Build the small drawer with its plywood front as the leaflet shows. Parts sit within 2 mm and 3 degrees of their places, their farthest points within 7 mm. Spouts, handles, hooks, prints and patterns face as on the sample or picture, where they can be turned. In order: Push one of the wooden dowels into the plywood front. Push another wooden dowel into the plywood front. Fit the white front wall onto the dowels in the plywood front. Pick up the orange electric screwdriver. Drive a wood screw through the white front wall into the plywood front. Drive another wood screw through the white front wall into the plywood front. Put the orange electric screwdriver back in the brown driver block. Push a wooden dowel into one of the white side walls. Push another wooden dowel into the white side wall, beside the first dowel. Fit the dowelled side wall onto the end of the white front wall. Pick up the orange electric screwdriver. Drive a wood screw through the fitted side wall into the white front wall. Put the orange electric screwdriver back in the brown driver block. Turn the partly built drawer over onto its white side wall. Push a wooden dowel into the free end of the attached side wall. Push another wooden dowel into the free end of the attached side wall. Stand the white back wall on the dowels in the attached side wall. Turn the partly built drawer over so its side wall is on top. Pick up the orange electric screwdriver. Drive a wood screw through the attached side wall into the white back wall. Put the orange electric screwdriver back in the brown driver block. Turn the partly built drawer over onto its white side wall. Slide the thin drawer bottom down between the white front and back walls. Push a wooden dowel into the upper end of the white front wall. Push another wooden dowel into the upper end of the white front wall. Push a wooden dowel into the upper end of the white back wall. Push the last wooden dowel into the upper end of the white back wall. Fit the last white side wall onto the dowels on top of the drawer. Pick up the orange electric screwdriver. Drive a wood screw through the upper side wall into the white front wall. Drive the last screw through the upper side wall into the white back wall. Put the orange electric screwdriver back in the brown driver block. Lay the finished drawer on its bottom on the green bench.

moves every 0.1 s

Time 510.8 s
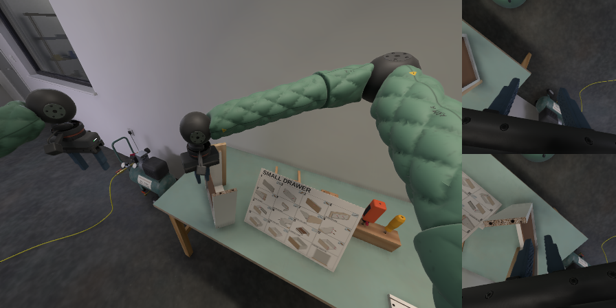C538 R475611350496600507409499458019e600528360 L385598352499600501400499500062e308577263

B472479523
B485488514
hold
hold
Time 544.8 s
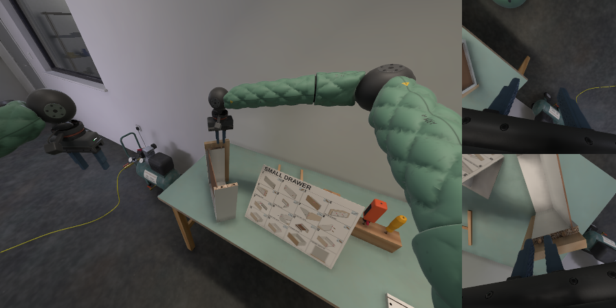C539 R489615414499600506402500482017e605534357 L385599352500600500400500500062e310577256

R552521491499514501500
R553522490499515500500
R551521489499514500500
R552521489500514500500e533510485
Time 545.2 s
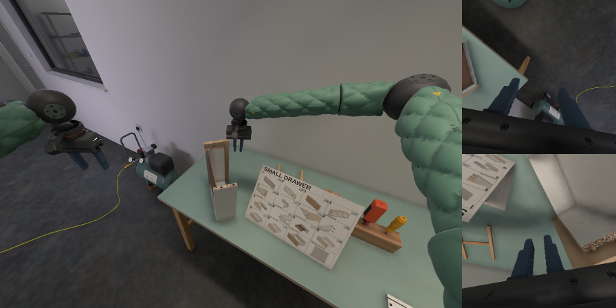C539 R509624410499600505400499503017e622539349 L384599352500600500400500500062e309577255

R552521490500514501500e534511483
R553521490499515501500e533512482
R553522490499514500500
R552521491499514500500
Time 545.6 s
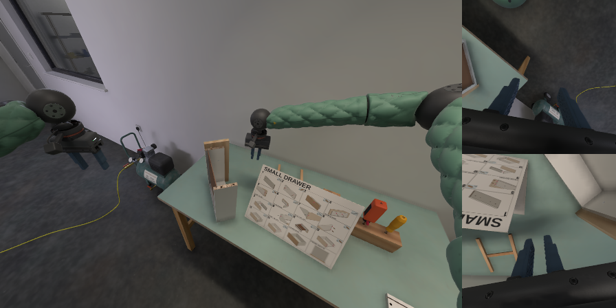C539 R531634406499600504403498524017e639542340 L384599352500600500400500500062e309577256

R552521491499514500500
R553522489499515501500e528512479
R552522489500514501500
R552521490500514500500
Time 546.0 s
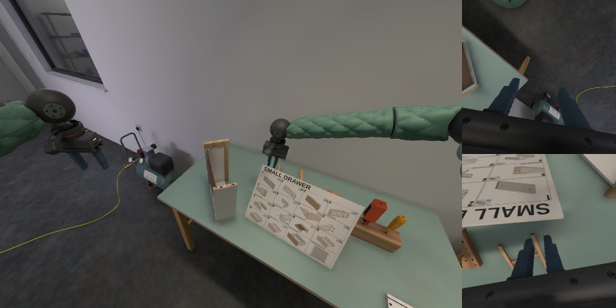C539 R555644402499600503411497546017e653546329 L384599352500600500400500500062e309576255

R552522490499514500500
R551521491499514500500
R553522490499515500500e522512477
R552521490499514500500e520509478 Le503508508
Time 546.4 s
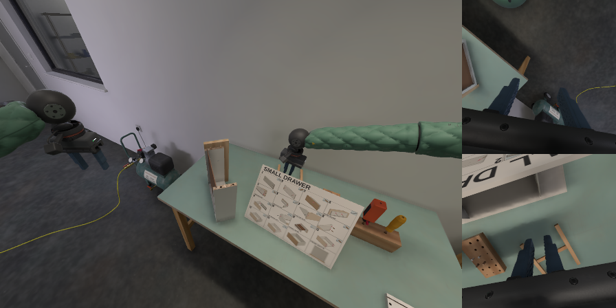C539 R577655398499600502423498564017e665553317 L384600352500600500400500500062e309576255

R553522490500514500500e518509478
R552522490500514500500
R552519491500514500500
R553523490499515500500
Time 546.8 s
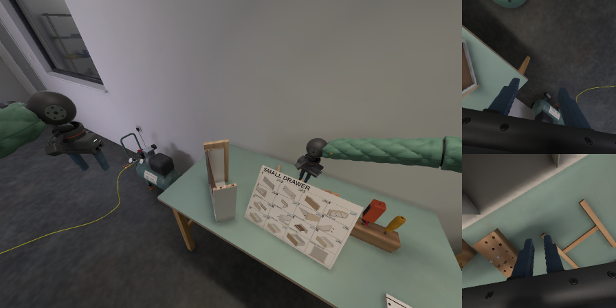C539 R595663395499600502436498576017e674557305 L383600352500600500400500500062e308577255

R552523490499514500500
R552522490500514500500e511508482
R551521490500514500500e509507484
R552520490500515500500e508509485
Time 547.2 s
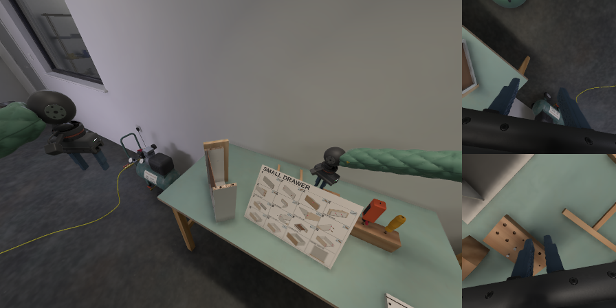C539 R620674391499600501456499590017e680559295 L383599352500600500400500500062e308577256

R550520490499514500500e507509486
R544518491499512499500e504507492
R535516493500510499500
R521515496
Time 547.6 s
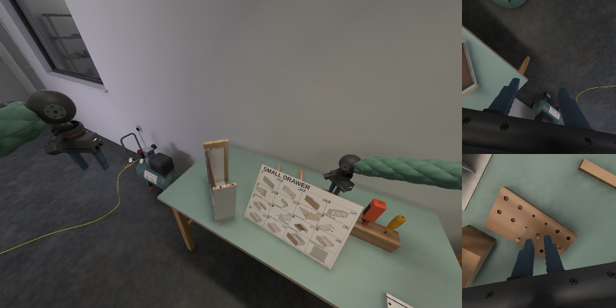C539 R639682388500600500473500596017e683562288 L383599352500600500400500500062e308577256

R507514498500502500500
R500508499
hold
hold
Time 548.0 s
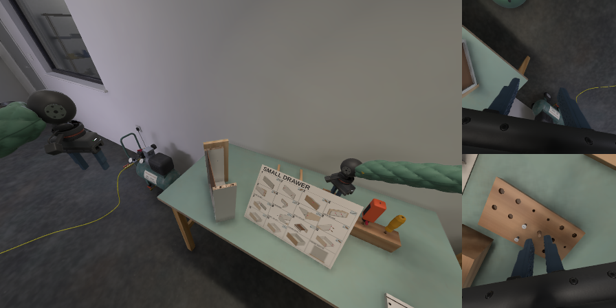C539 R641687387500600500475500597017e683564288 L383599352500600500400500500062e308577256

R500498499
hold
hold
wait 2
R499498499
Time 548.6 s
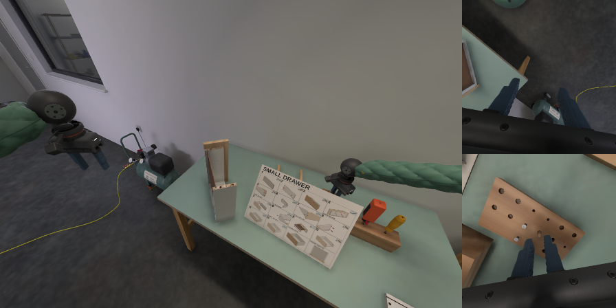C539 R641687387500600500475500597017e683564288 L383599352500600500400500500062e308577256

R497498499
hold
hold
hold
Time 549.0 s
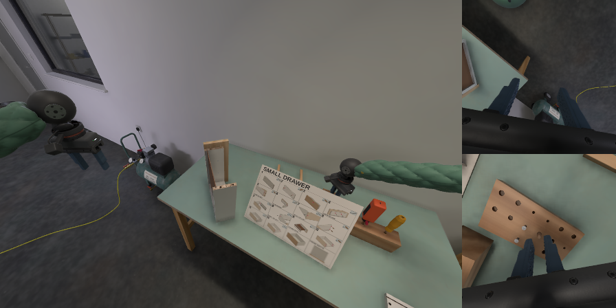C539 R640687387500600500475500597017e683564289 L383599352500600500400500500062e308577256

R500504499
R500510499
R500513499
R501512500
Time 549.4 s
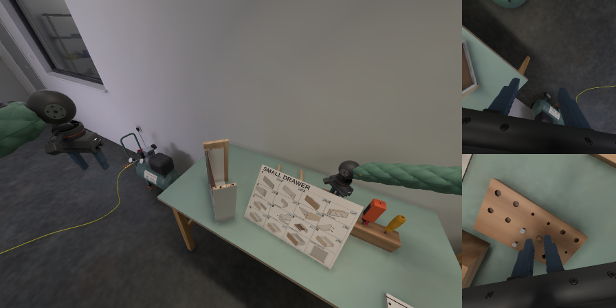C539 R640690387500600500475500597017e682565290 L383599352500600500400500500062e308577256

R500511499
R500508499
R500503499
hold
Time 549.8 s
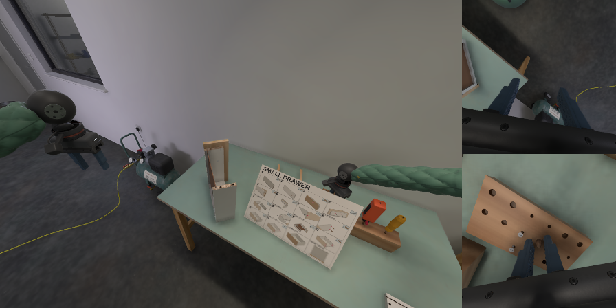C539 R640694387500600500475500597017e681567291 L383599352500600500400500500062e308577256

R500498499501500500483
hold
hold
hold
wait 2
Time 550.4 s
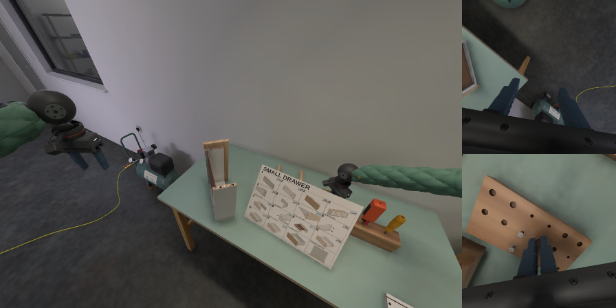C539 R640694387500600501475499597006e682567291 L383599352500600500400500500062e308577256

R500490499
R499481499e500493501
R498474498e501492499
R496472497500499500500e501492499
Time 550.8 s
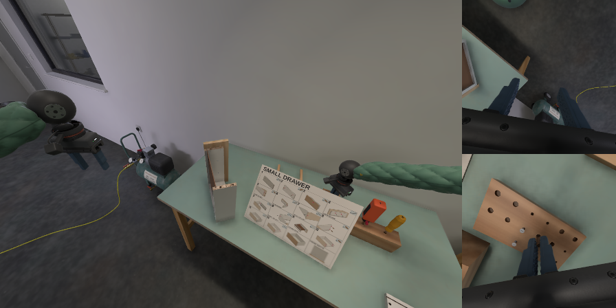C539 R640688387500600501475499597006e683564289 L383599352500600500400500500062e308577256

R489467496500495500500e501491499
R479463495500492500500e501490499
R472457494500490500500e500489501
R469455493500488500500e500488501
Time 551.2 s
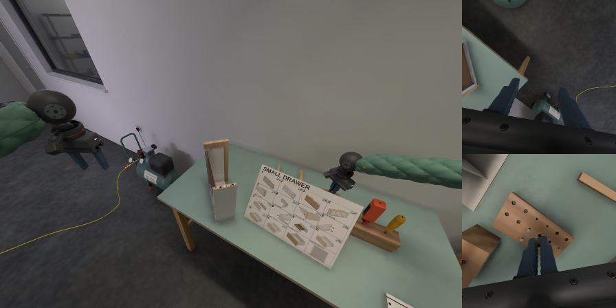C539 R633673386500600501465499594006e685559285 L383599352500600500400500500062e308577256

R467452493500487500500e499488502
R467453493500488500500e498488504
R467454492500488500500e497488506
R467454492500488500500e496488508
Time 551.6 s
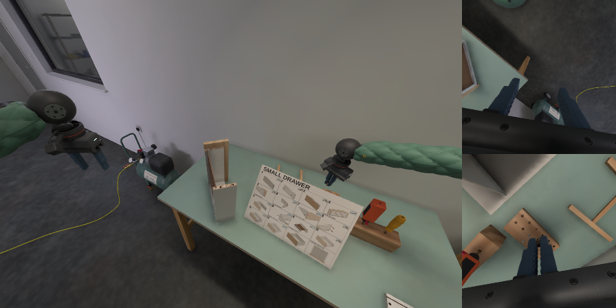C539 R620656384500600502450499587006e685554284 L383599352500600500400500500062e308577256

R468454493500488500500e497488507
R468453493500488500500e495487510
R467455492500488500500e494487512
R464456492500488500500e492487516
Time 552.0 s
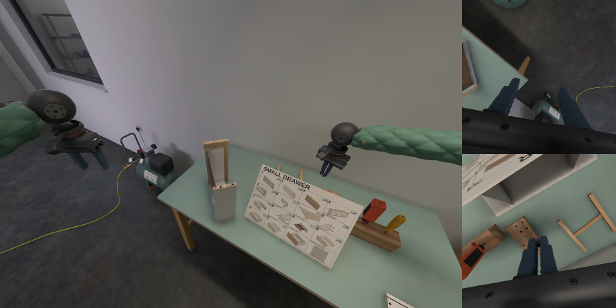C539 R605634380500600502434498575006e685548285 L383599352500600500400500500062e308577256

R461461491500487500500e491485518
R456464491500486501500e487486524
R452472489500484500500e484486528
R449479489501483500500e481486532
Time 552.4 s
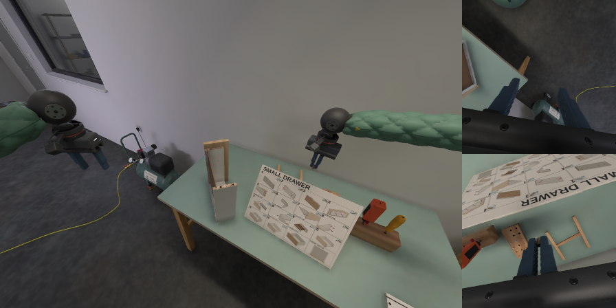C539 R587620377499600503420498560006e680542293 L383599352500600500400500500062e308577256

R446487488501482500500e478489536
R445492488501482500500e475490539
R445498488501483500500e470492542
R446499488501484500500e468494542
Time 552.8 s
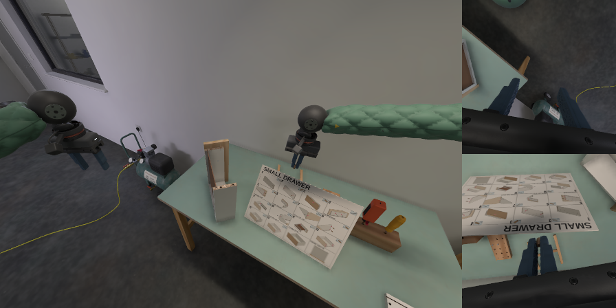C539 R564617372500600504407498537006e671537307 L383599352500600500400500500062e309577256

R445499487500483500500e466493542
R445499487501483500500
R445499488501483500500
R445498488501483500500e458496541
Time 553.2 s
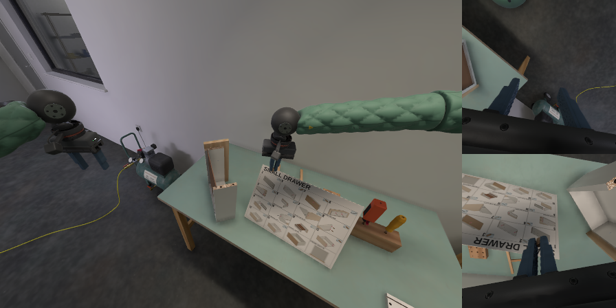C539 R540616368499600505401499513006e657534323 L384599352500600500400500500062e309577256

R446498488501483500500e454495540
R447498488501484500500e455496537
R447499487501484500500e452498536
R449500488500484500500e452499533
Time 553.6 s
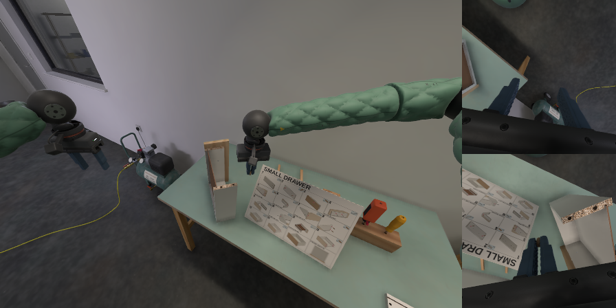C539 R517616363499600506401500489006e639532339 L384599352500600500400500500062e309577256

R459503490500487500500
R470507493501491500500
R485511497501495500500
R497514499
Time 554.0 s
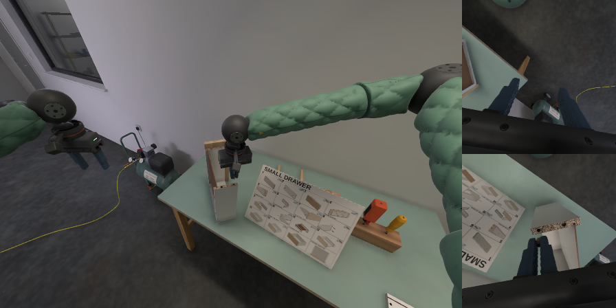C539 R504619360499600506403501475006e627532347 L384599352500600500400500500062e310577256

R502510499
hold
hold
hold
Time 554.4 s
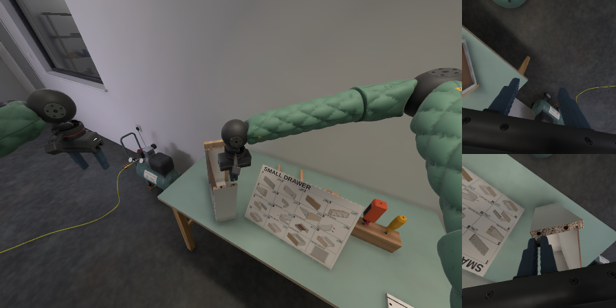C539 R503622360499600506403500474006e626534347 L384599352500600500400500500062e309577256

hold
hold
R502499499
R503499499
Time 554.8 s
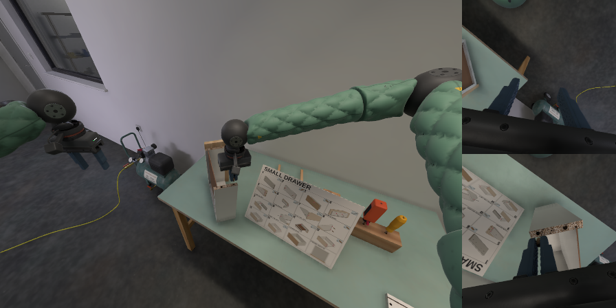C539 R503622360499600506403500475006e626534347 L384599352500600500400500500062e310577256

hold
hold
hold
R501504499
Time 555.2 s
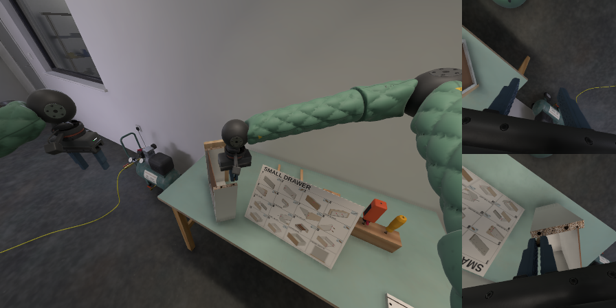C539 R504622360499600506403500475006e626534347 L384599352500600500400500500062e309577256

R501509499
R501511499500500501500
R501510500
R502508499
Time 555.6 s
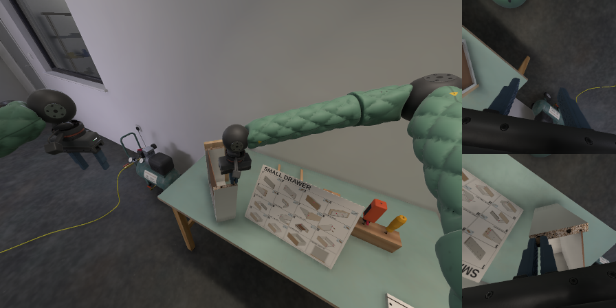C539 R504627361498600506403500475006e626537348 L384599352500600500400500500062e309577256

R501505499
R501503499e495501503
R501502499
R501501499
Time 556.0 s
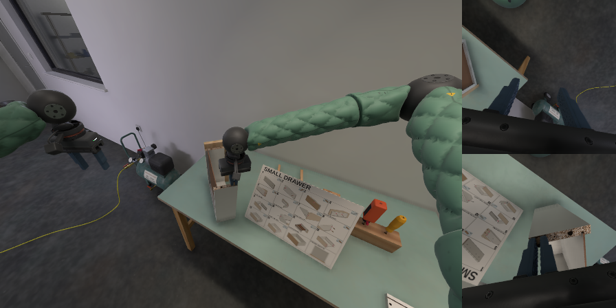C539 R504629361498600506403500475006e626538348 L384599352500600500400500500062e309577256

hold
hold
R501500499500500500511
hold
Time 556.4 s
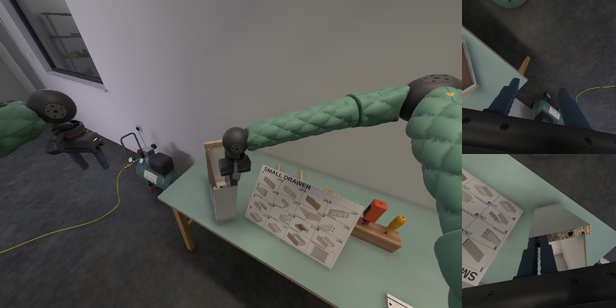C539 R504629361498600506403500475006e626538348 L384599352500600500400500500062e309577256

hold
hold
R501497499
R501491498
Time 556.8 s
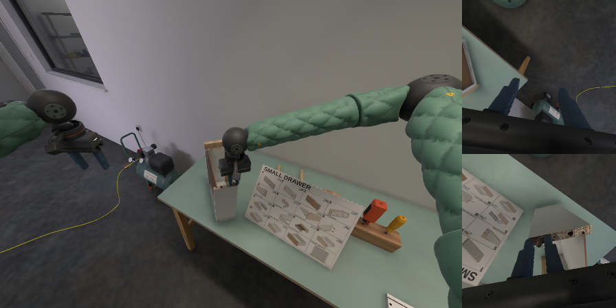C539 R504629361498600506403500475017e625538348 L384599352500600500400500500062e309577256

R500485497
R495486496
R491493495
R493501497
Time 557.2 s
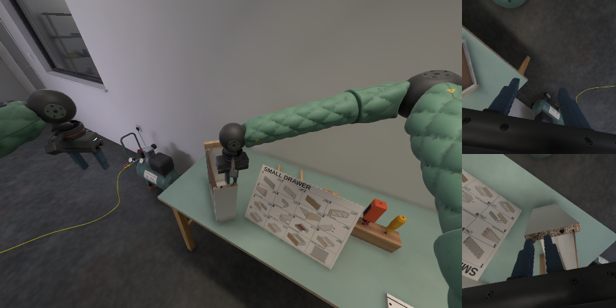C539 R501625360498600506403500474017e624536349 L384599352500600500400500500062e309577256

R497507499
R500510500
R502510499
R502510499
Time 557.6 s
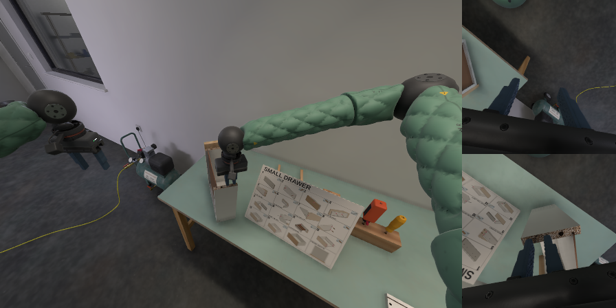C539 R500628360498600506403500474017e623538350 L384599352500600500400500500062e310577256

R501511499
R501510499
hold
hold
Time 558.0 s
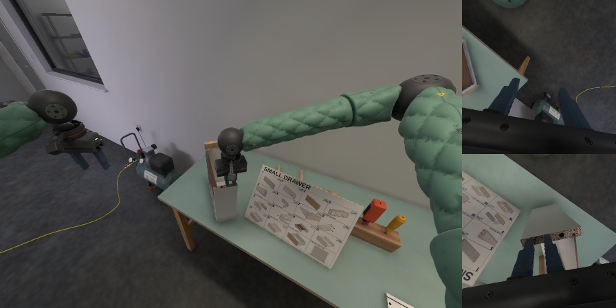C539 R500629360499600507403500474018e622538351 L384599352500600500400500500062e310577257

R502499499
R503491498
R507482498499501501500e505491496
R513477498500503501500
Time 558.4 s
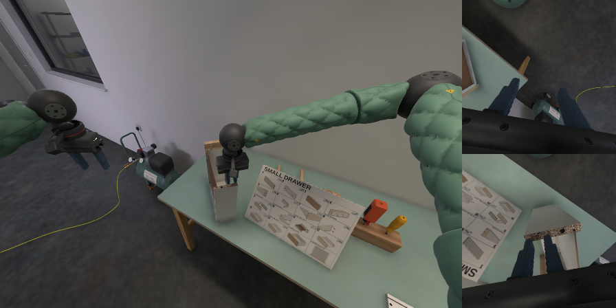C539 R502624360498600506403500475017e624536348 L384599352500600500400500500062e310577256

R527484501500508501500
R542493504499512500500
R552498507499514500500e541504475
R556500508499516501500e544504470
